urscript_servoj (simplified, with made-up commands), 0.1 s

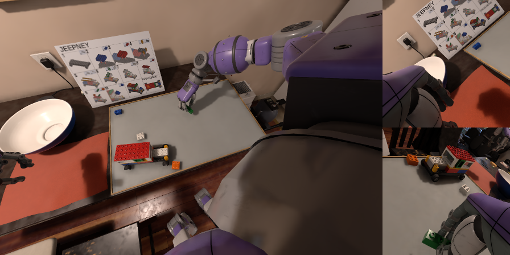R joints 83 63 -90 79 124 -56 -92, 437 -296 66, 0 0 -100, 3 100 0, 11, tips 15 33 124, 24 58 126, 6 60 125, -10 42 56. L joints 84 71 -75 100 80 -43 -2, 515 303 176, 0 0 -100, -86 50 0, 24, tips 15 -27 124, 24 -67 126, 7 -66 125, -10 -40 66. Torso joints 466. Base. Head -41 61. Camera 120 -43 585, 37 -32 -87, -66 -75 0
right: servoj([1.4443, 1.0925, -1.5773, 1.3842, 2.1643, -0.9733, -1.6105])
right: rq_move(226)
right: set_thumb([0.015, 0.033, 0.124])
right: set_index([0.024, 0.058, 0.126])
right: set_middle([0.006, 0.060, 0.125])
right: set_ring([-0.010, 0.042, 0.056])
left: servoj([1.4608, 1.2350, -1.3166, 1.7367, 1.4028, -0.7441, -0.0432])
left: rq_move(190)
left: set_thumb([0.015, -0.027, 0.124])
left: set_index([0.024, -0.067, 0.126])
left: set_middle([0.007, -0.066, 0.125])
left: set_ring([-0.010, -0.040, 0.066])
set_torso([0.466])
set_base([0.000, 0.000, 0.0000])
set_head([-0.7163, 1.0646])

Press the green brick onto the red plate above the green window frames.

right: servoj([1.4978, 1.1300, -1.6476, 1.5621, 2.1011, -0.8357, -1.4087])
right: rq_move(255)
right: set_thumb([0.016, 0.048, 0.120])
right: set_index([0.023, 0.051, 0.123])
right: set_middle([0.006, 0.053, 0.122])
right: set_ring([-0.010, 0.043, 0.056])
left: servoj([1.4591, 1.2342, -1.3176, 1.7351, 1.4029, -0.7425, -0.0442])
left: set_middle([0.007, -0.067, 0.125])
set_base([0.000, 0.000, -0.0001])
